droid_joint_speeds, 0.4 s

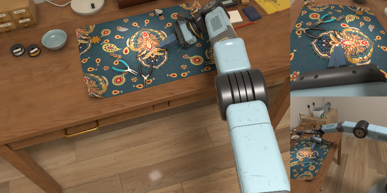R joints 57 83 -10 29 68 86 50, 786 -686 29, 68 50 -54, 70 -67 26, 0. Camera 383 13 873, 34 -45 -83, -86 -50 -8

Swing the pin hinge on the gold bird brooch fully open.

[-0.01, -0.01, 0.00, 0.04, 0.00, -0.01, -0.02, 0.98]
